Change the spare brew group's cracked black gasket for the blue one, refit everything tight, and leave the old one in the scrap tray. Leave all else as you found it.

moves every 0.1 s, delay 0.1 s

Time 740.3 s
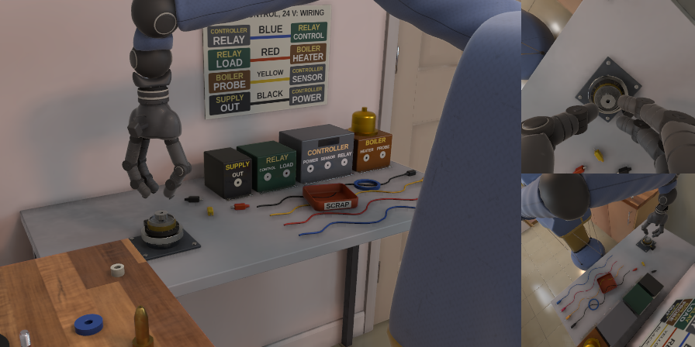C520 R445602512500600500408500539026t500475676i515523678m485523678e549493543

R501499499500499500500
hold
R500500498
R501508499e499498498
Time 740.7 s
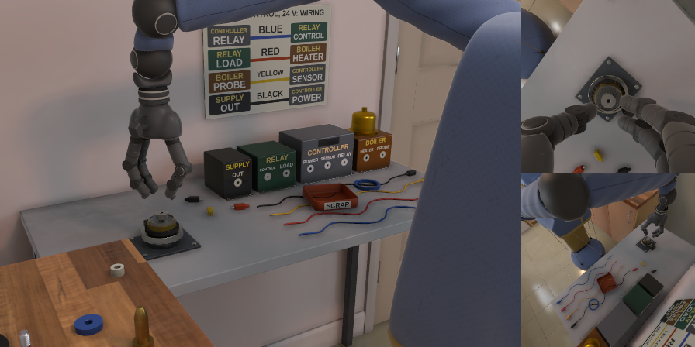C520 R445602512500600500407500538029t500474676i515525678m485525678e549493543

R502517499e498497497
R502521499e497505500
R502521499e497512503
R502517499e497512503
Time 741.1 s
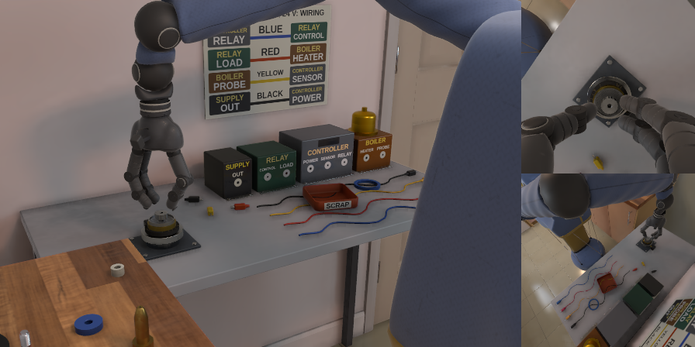C520 R446609512500600500408500538029t500474676i515525678m485525678e548492542

R501511499
R500506499
R500504499
R500502499
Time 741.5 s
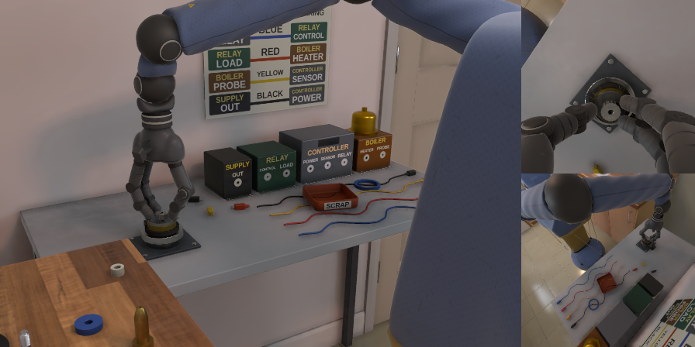C520 R446614513500600500408500538029t500474676i515525678m485525678e547496543

hold
hold
R500499499t500505500i500496500m500496500
R500497499
Ri500496500m500496500
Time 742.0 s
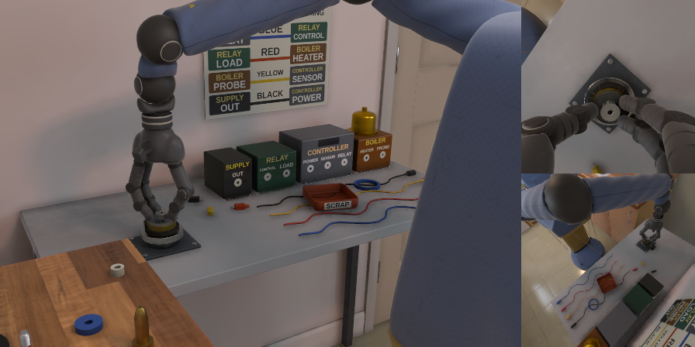C520 R446614513500600500408500538025t500476676i515523678m485523678e547496543

Rt500505500i500496500m500496500
Ri500496500m500496500
Rt500499500i500496500m500501500
Rt500501500i500501500m500499500
R500499499500497500500t500512495i500493497m500491497
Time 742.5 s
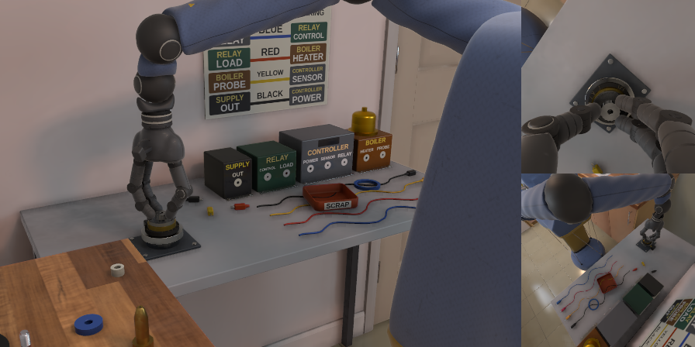C520 R446614513500600500407500538019t500479677i515519678m485521678e547496543

R501499499500480500500t500523490i500485494m500483494
R501499499500460500500e499485491
R500498500500450500500t500521490i500484494m500483493
R499498500500447500500t500524489i500482493m500480492e498479485
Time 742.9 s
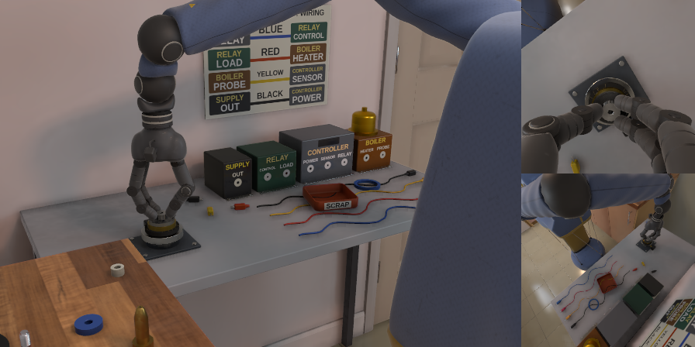C520 R446614513500600500400500501013t500483675i515517677m485519678e547492542

R499499500500446501500t500524488m500478490
R499502501501446500500t500516492m500484493
R499502500501446500500t500517492e496482482
R498502500500446501500i500486494m500483493
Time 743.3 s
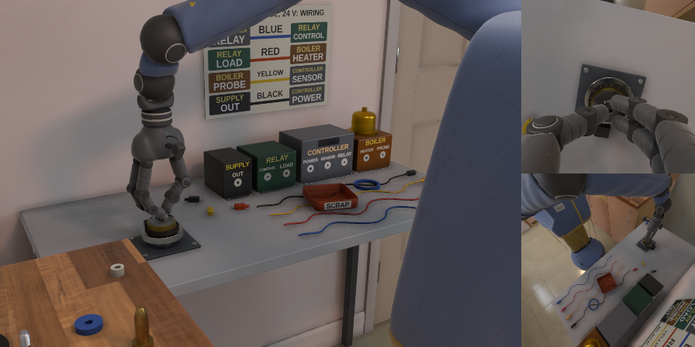C520 R446613513501600500429501430002t500489673i515512676m485516676e547483535

R498502500500458501500t500518491e497486485
R498502500500480501500t500519490i500485493m500482492
R498502499
R498502499500500500500
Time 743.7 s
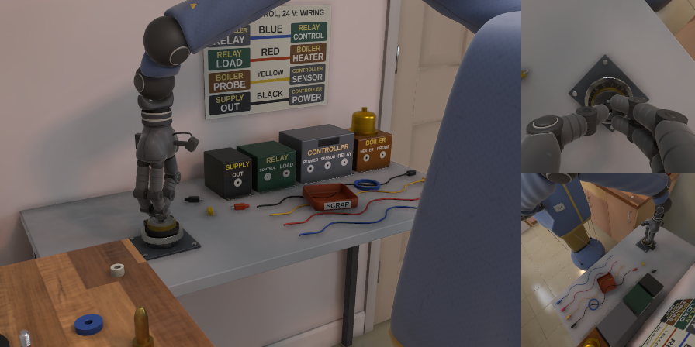C520 R446613513500600500469500405002t500489673i515512676m485516677e546476529

hold
hold
Rt500516492i500488494m500484493
Rt500504498i500497498m500494497
R498501499t500490503i500509502m500505501
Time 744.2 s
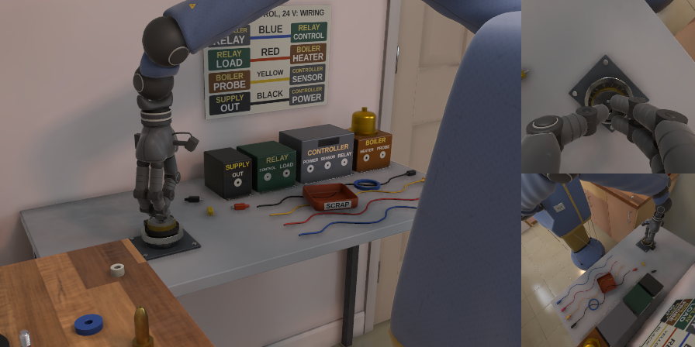C520 R446613513501600500470501405002t500489673i515512676m485516677e546476528

Rt500484504i500513502m500509502
Rt500482504i500514502m500511502
Rt500481505i500508501m500507501
Rt500485503i500502500
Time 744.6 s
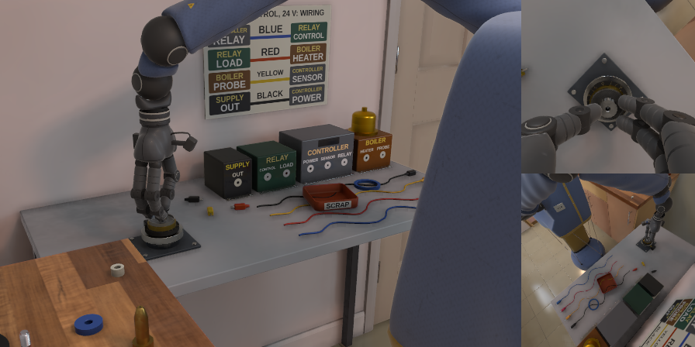C520 R445613513501600500470501405026t500476676i515524678m485524678e546476528

Rt500498501
Rt500504499
hold
hold
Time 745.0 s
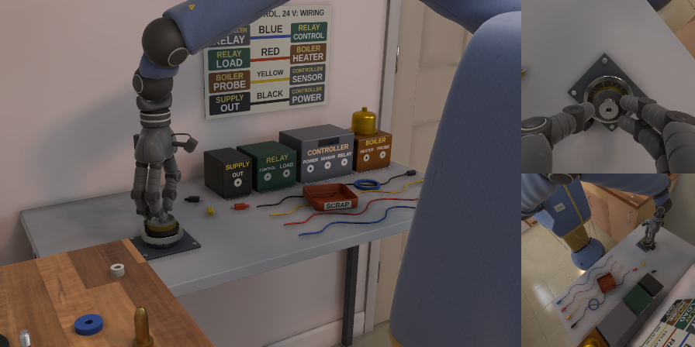C520 R446613513500600500469500405032t500471677i515525678m485525678e546476528

Rt500502500
R501499499500512500500
R502499499500532500500
R502500499500548500500e502521519
R501500499500553500500
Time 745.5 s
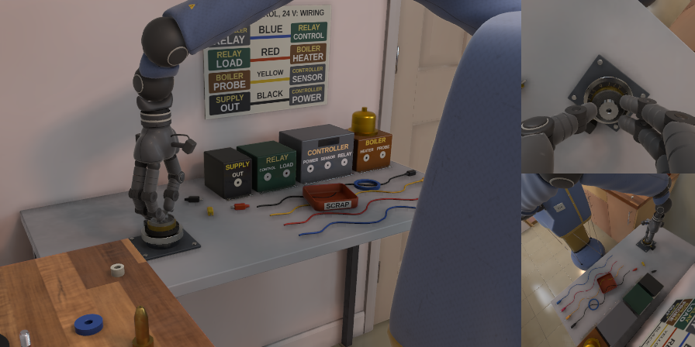C520 R446613513500600500450500413029t500474677i515525678m485525678e546479531

R501499498500553500500e501523517
R501500497500554500500
R501499497500554500500e499524514
R501499498500554500500
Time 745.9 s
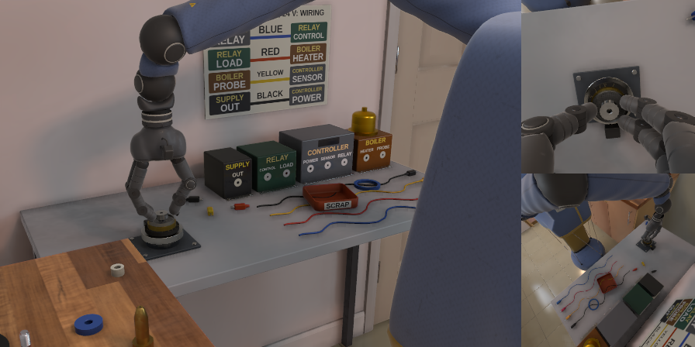C520 R446613513500600500404500474029t500474677i515525678m485525678e547488539

R499499496500548500500e496521508
R491500491500530500500
R486499492
R492499509
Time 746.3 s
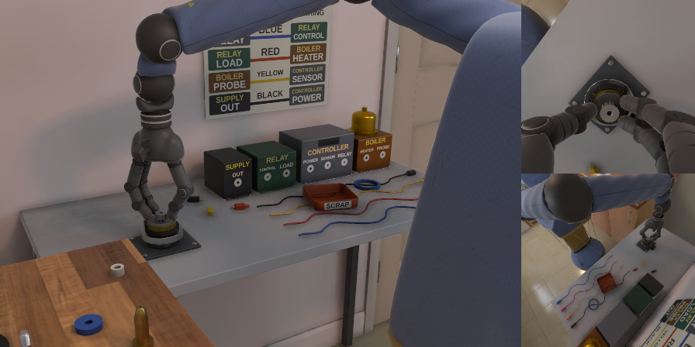C520 R445613511500600500407500537029t500474677i515525678m485525678e546496542

R502499528
R513499527
R519500514t500508498e515497514
R519500496t500504499
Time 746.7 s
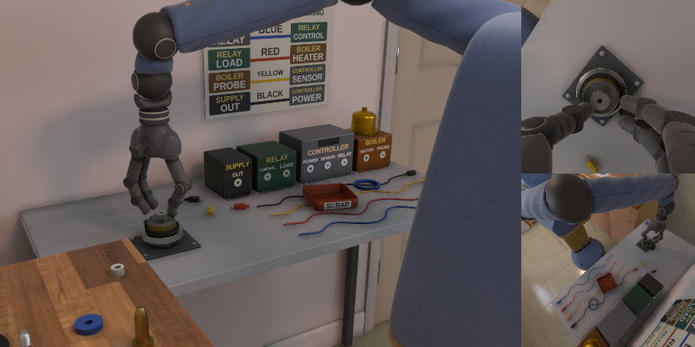C520 R445613518500600500408500539032t500471677i515525678m485525678e548497544

R513498483t500501500
R500498469
R488499462t500499500i500494499
R481501472i500490498
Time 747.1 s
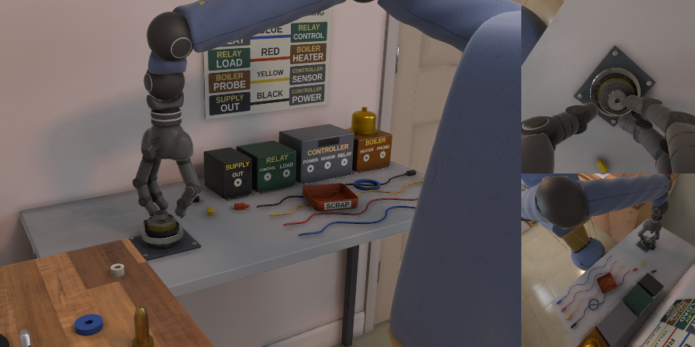C520 R449613513499600500408499539033t500474677i515533679m485525678e550495546

R480501487i500496500m500493499e480505482
R483500504i500499500m500492499e486503487
R489498517m500497499
R501499528i500501500m500499500
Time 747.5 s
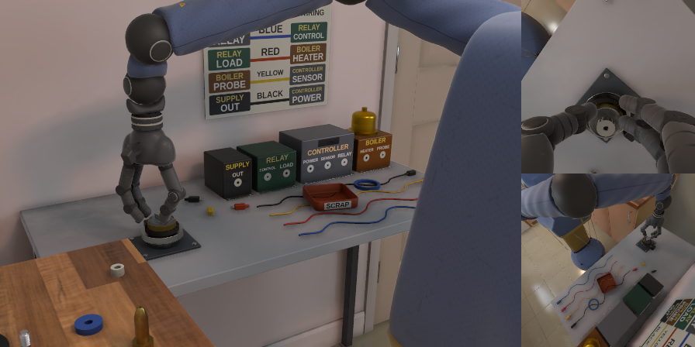C520 R442613507500600500408500538029t500473676i515524678m485525678e543496539

R512499531m500501500
R519500527t500506499
R520501513t500510498
R519499495t500505499e511496509
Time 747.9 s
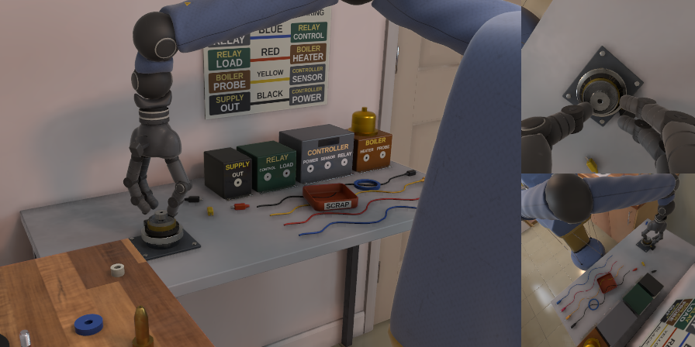C520 R445613518500600500408500538032t500471677i515525678m485525678e548496544

R513497483t500501500
R499498469
R488499462i500494499
R481500472t500499500i500490498
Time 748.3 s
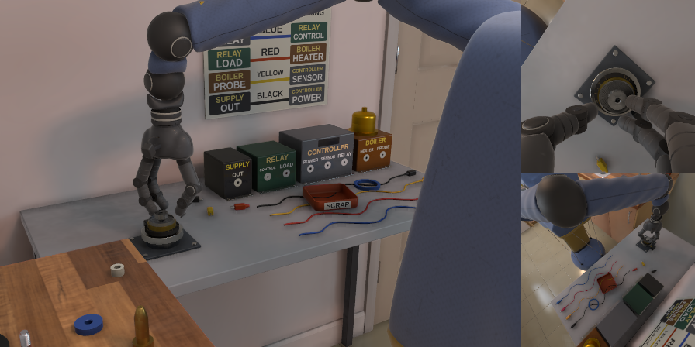C520 R449613513499600500408499538032t500475676i515533680m485525678e550495546

R480501486i500496499m500493499
R483501504i500499500m500493499e486504487
R489499517m500497499
R500498528m500499500
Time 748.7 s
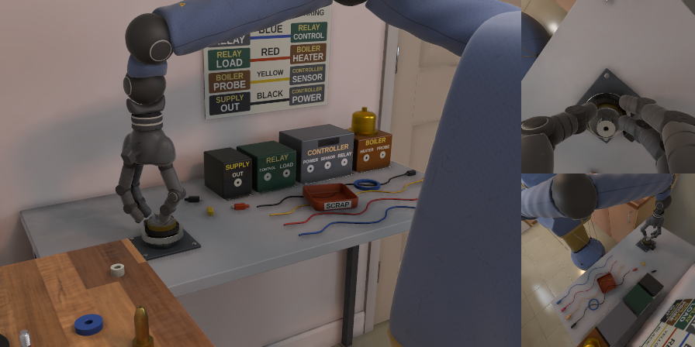C520 R442613507500600500408500538029t500474676i515524678m485525678e543496539

R512498531
R520499528t500506499m500501500
R521501514t500510498
R519500495t500504499e511496509
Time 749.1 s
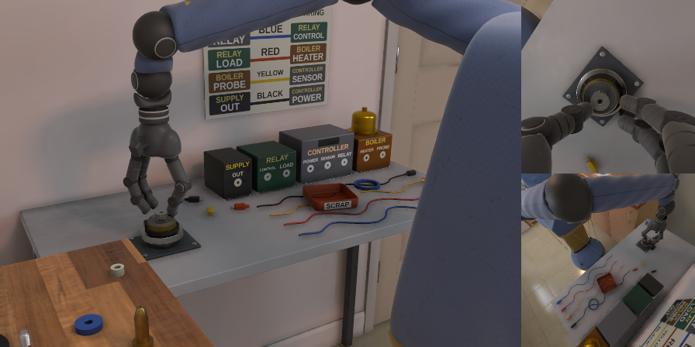C520 R445613518500600500408500538031t500471677i515525678m485525678e548496544

R512498482t500501500
R499498469t500499500
R488499462
R481500472i500490497
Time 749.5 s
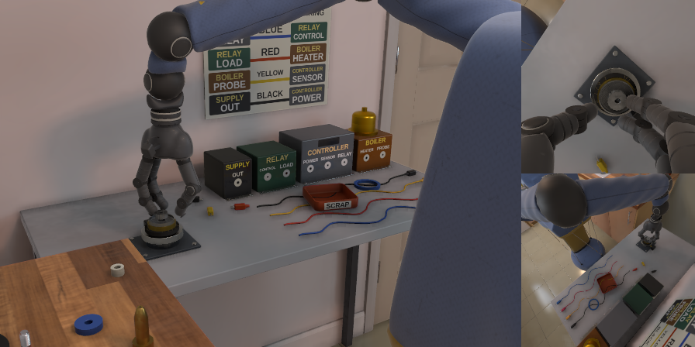C520 R449613513499600500408499538032t500474676i515533680m485525678e550495546

R480501487i500496499m500493499
R483500504i500499500m500493499
R489499517m500498500e494502495
R501499528i500501500
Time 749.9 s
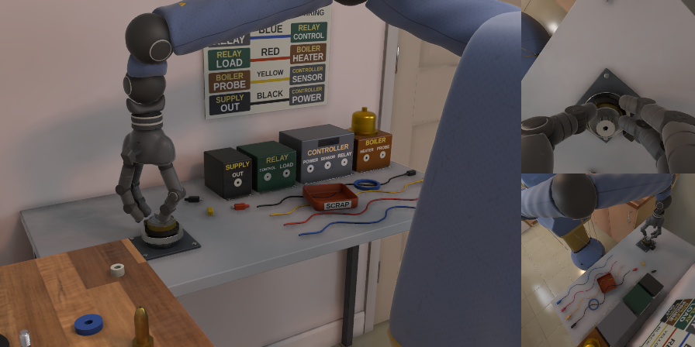C520 R442613507500600500408500538029t500474676i515524678m485525678e543497539

R511498528
R516499513t500506499
R513501491t500510498
R507500484t500507499
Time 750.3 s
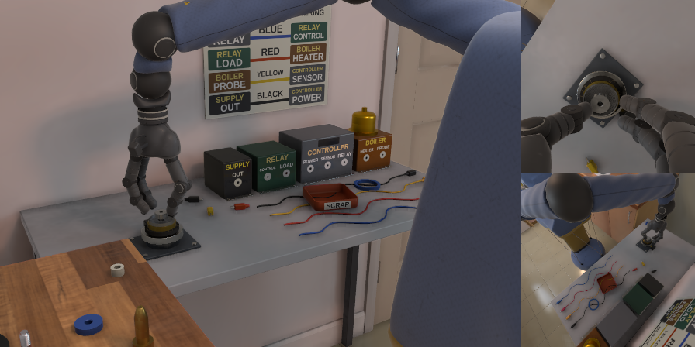C520 R444613516500600500408500539033t500470677i515525678m485525678e547496543

Rt500502500
Rt500499500
hold
hold
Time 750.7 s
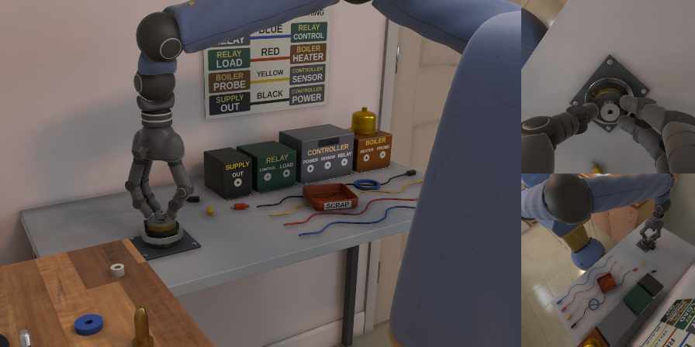C520 R446613512500600500408500538027t500475676i515525678m485525678e548496544

hold
R501498498
hold
hold
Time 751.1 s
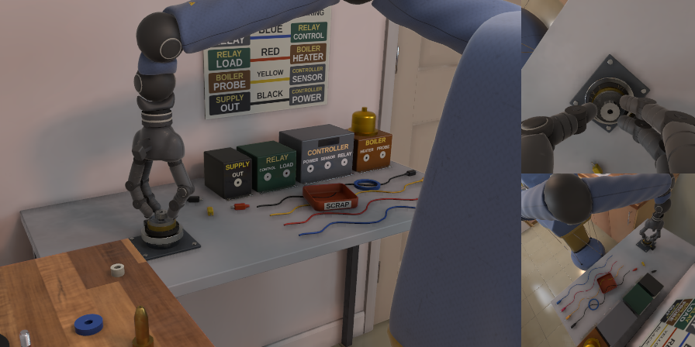C520 R446613512500600500408500538029t500474676i515525678m485525678e548496544

hold
R492500493
R486500491e485503486
R489500507e491502492
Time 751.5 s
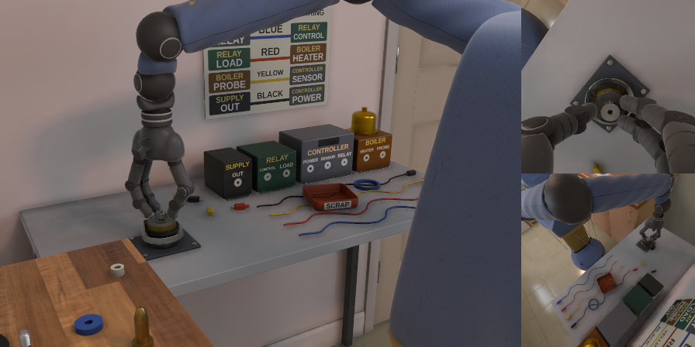C520 R445613512500600500408500538029t500474676i515525678m485525678e547496543

R498499528e503501504
R512499528t500502500
R521500516t500509499
R523500497t500507499
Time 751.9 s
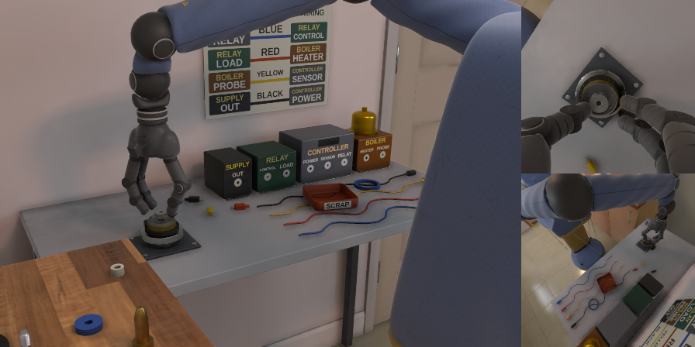C520 R444613518500600500408500538033t500469677i515525678m485525678e547496543

R518498483t500502500
R503498469
R490499460t500499500i500492499e480502482
R481500470i500486498e475503477
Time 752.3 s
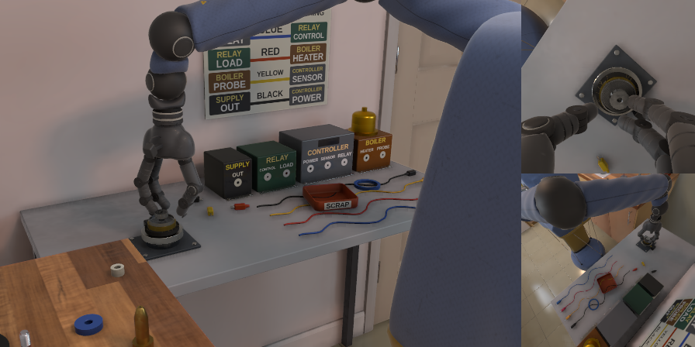C520 R450613513499600500408499539033t500474677i515536680m485525678e551495547

R477500483
R479500504i500498500m500489498
R483499518i500501500m500496499
R496499529500500500500m500499500
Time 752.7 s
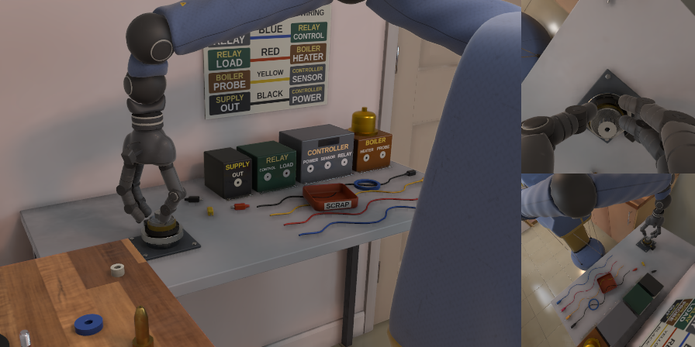C520 R442613507500600500408500538028t500474677i515523678m485526678e543496539

R510499532e513498513
R521499529t500506499m500501500
R524500515t500513498
R523500496t500509498
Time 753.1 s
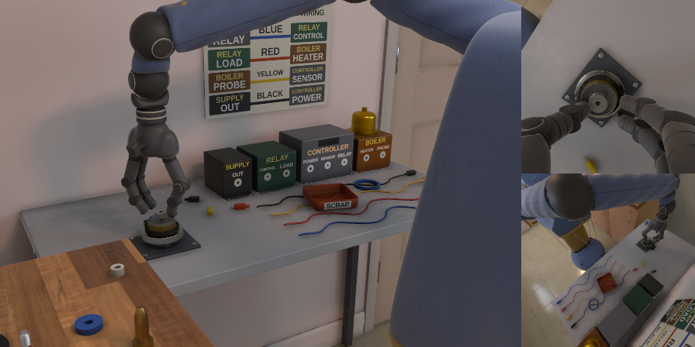C520 R444613518501600500408501539034t500468678i515525678m485524678e547495543

R518498482t500502499
R504498469t500499500
R490499460i500492498
R481500470i500486497e476504478
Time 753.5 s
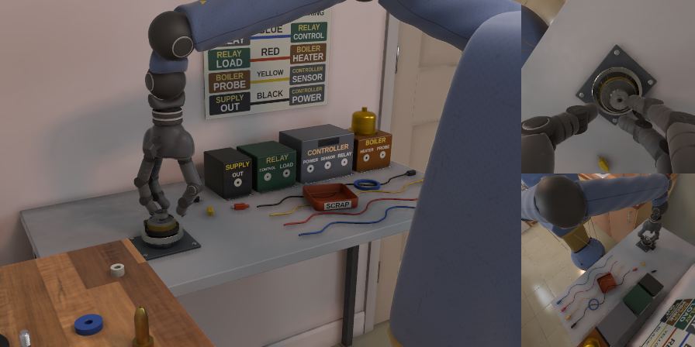C520 R450612513499600500408499539033t500475676i515537680m485525678e551495546

R476501483m500491498e477505479
R478500504i500498500m500488498e484506486
R484499518i500501500m500495499e492505494
R497499528m500499500
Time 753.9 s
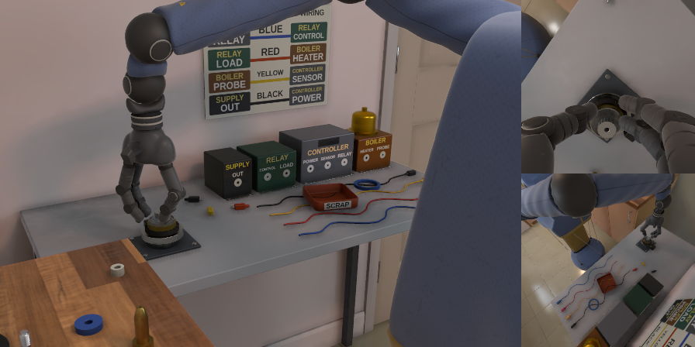C520 R442613507500600500408500538028t500474676i515524678m485525678e543496538

R510498531
R521499529
R524501516t500513497m500501500
R523501496t500508498e517496514
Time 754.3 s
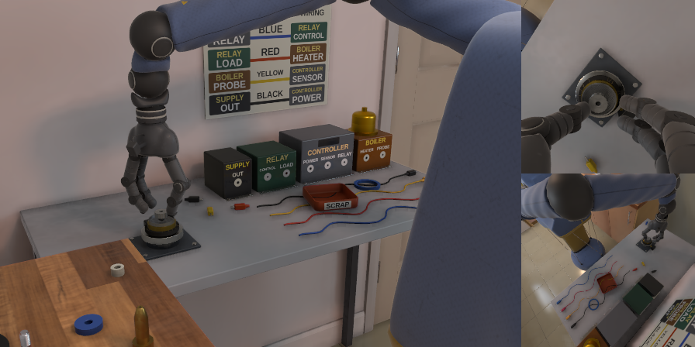C520 R444612518500600500408500539033t500468678i515525678m485524678e547496543

R518498482t500502500
R504497468t500499500
R490498461t500498501i500492499
R480500470i500485497
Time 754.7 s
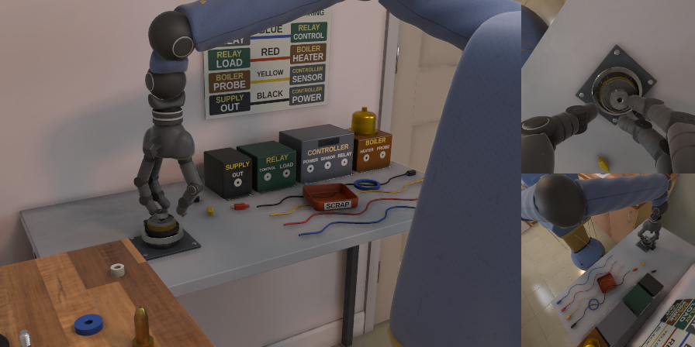C520 R450612513499600500408499539033t500475676i515537680m485525678e551494546

R476502483m500492499
R478502503i500498500m500490499e484506486
R484499518i500501501m500496500e492503493
R497498528i500502501m500499500e503503505
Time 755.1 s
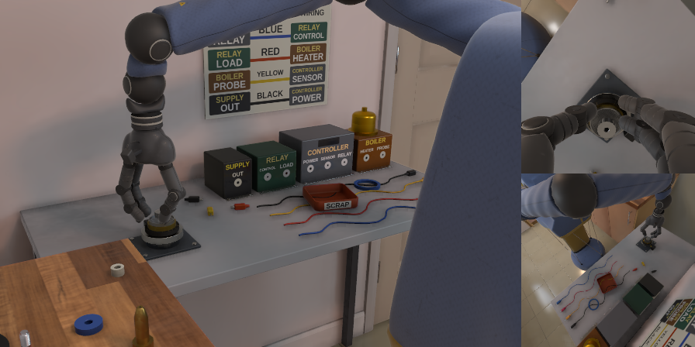C520 R442613507500600500408500538028t500473677i515523677m485525678e543496539

R510498529m500501500e513501514
R517499515e515498515
R516500493t500513497e510498509
R510500485t500511497
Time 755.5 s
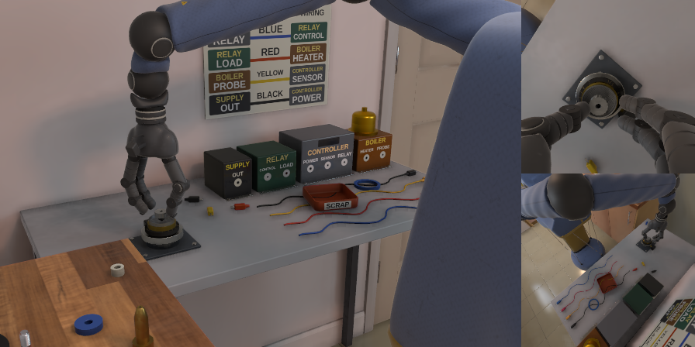C520 R444612516500600500408500539035t500467678i515525678m485525678e546495542

Rt500505499
R501497497t500499500
hold
hold
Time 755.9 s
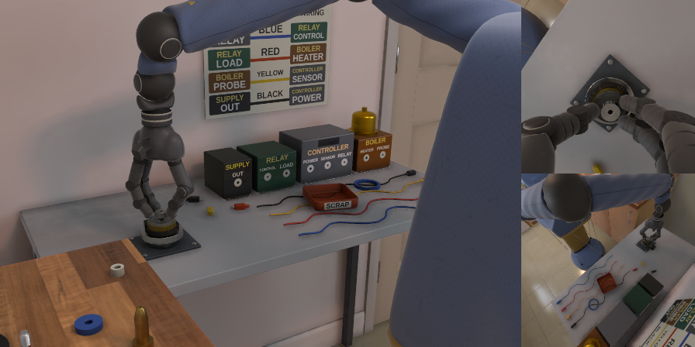C520 R446613512500600500408500538026t500476676i515525678m485525678e548495543

hold
R500501499t500504501i500494500m500495500
R500503499
Rt500504500m500495500
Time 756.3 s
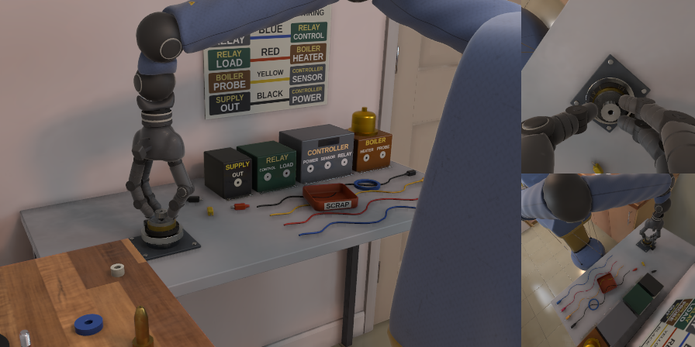C520 R446613512500600500408500538025t500476677i515522678m485523678e548495543

Rt500506500i500494500m500499500
Rt500506500i500494500m500501500
Rt500502500i500499500
Rt500506497i500495497m500493498
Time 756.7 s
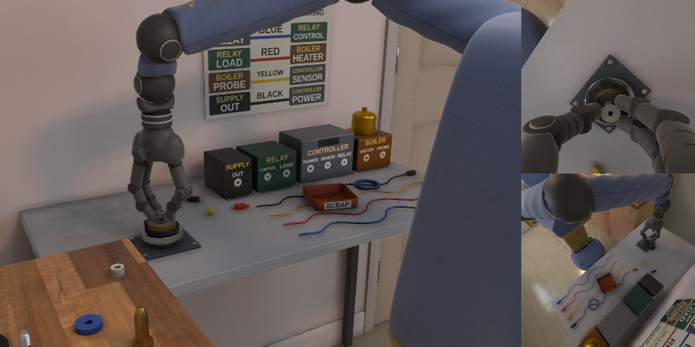C520 R446613512500600500408500538017t500480677i515518679m485522678e547495543

R500499499500497500500t500510495i500491496m500488496
R500499499500479500500t500513494i500489495m500487495
R501498500500460500500i500490496m500489496e499485491
R501498500500450500500t500514494i500490496m500488496
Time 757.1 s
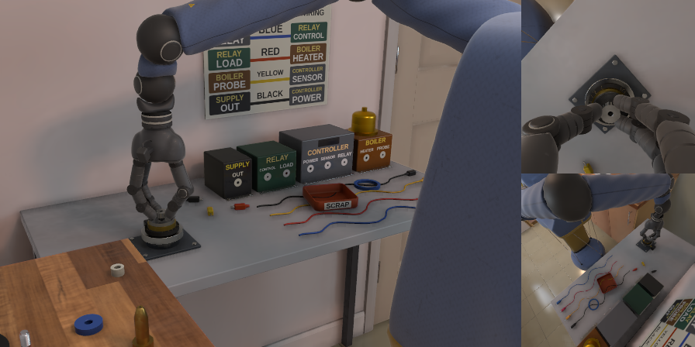C520 R446614512500600500402500519014t500481676i515516677m485520677e547494542

R500498500500447500500t500516493i500489496m500486496e498480486
R499498500500447500500t500518492i500487495m500485495
R499498500500446500500m500485495e498479483
R498498499500446501500
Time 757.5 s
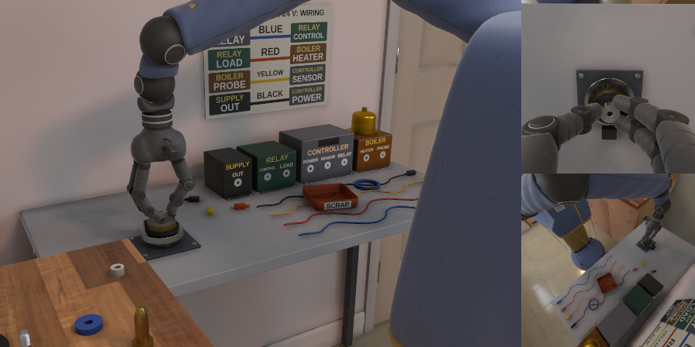C520 R446614513501600500416501445013t500481676i515515677m485519678e547485537

R498497499500446501500t500519492
R497497499500445500500e495480478
R497498498500444500500
R497498498501444501500e494481474
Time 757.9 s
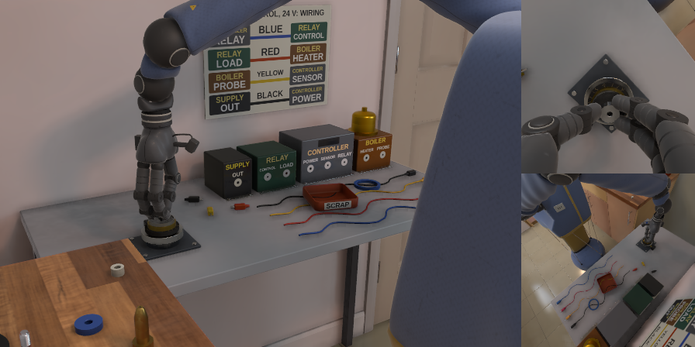C520 R446614514501600500481500402013t500481676i515514677m485519678e546476529

R497498497500444501500i500490496
R498498497500446500500
R497498497500451500500
R498498496500455501500e496495490
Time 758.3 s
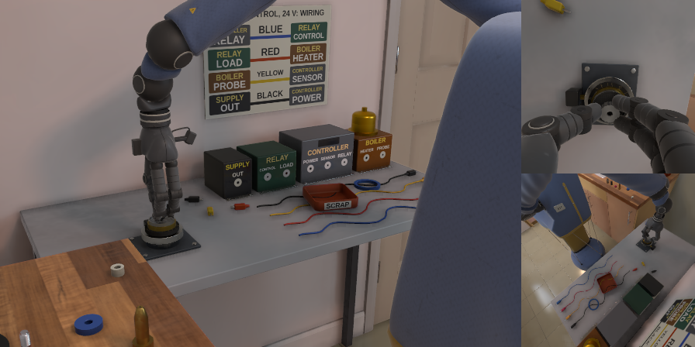C520 R446614514501600500556500417013t500481676i515515677m485519678e544468518

R498498496500457501500e499501500
R498499496499457501500e498502500
R499499496500457500500e498503500
R499499495500457500500e499505504
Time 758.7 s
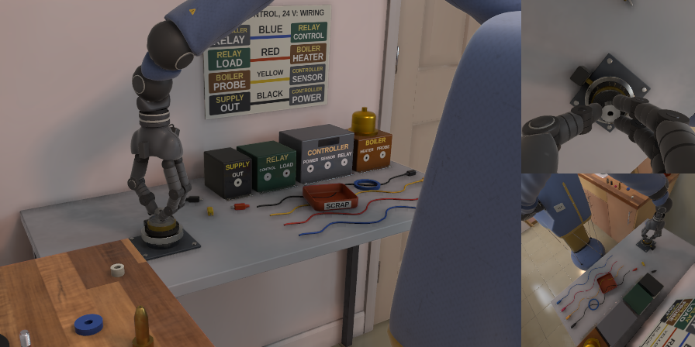C520 R445614514500600500595500467013t500481676i515515677m485519678e543466514

R499499495500457500500e499504503
R499499495500456500500e499503502
R500499495500456500500e499504504
R500499495500456500500e499504503
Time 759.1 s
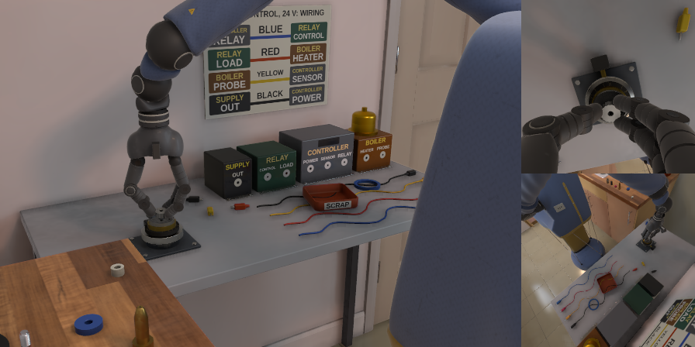C520 R445614513501600501595499530013t500482676i515516677m485519678e543466514

R500499495499457500500e500503503
R501499495499457500500e499501500
R501498496500467500500t500517492i500487495m500484493e500502502
R501496496500483500500e501504506
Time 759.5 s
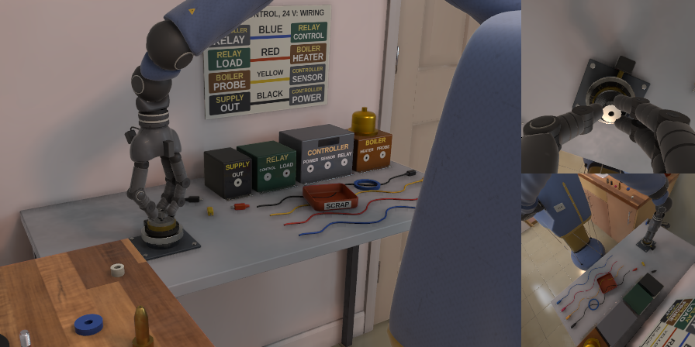C520 R445613512501600500560499580013t500482676i515516677m485520678e543466514

R500495498e502505508
R500496498
hold
hold
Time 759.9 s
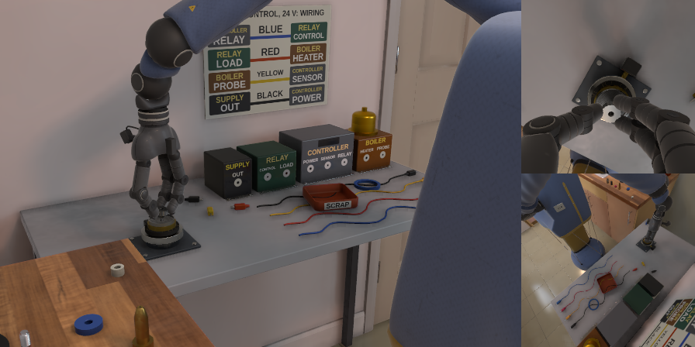C520 R445612512501600500553500585013t500482676i515516677m485520678e544466516

hold
hold
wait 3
R502492502e504503509
R506486505500501501500e510504518
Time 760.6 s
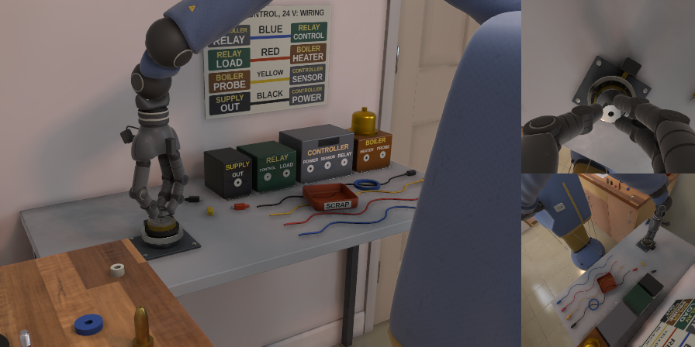C520 R445612512501600500553500585013t500482676i515516677m485520678e544467516

R515487515500505500500e518507532
R525492525500509500500e523508537
R532497533500512500500
R535501535500514500500
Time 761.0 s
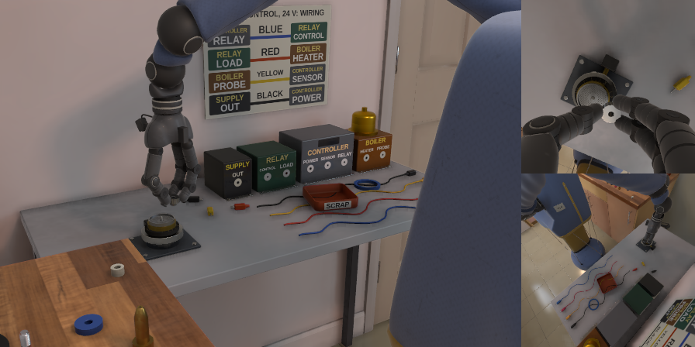C520 R452608520500600500561500580013t500482676i515516677m485520678e552468527

R531513531500515499500
R524526524500515499500
R514535514500514499500
R505535505500511500500
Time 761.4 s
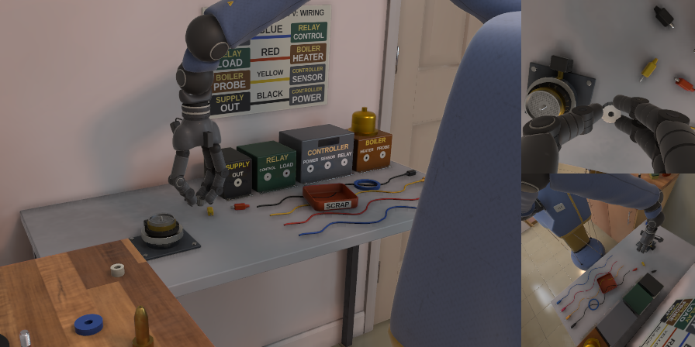C520 R464615532500600500576500565013t500482676i515516677m485520678e561471540

R501529499501507500500
R500520499
R500512498501501500500
R500507499
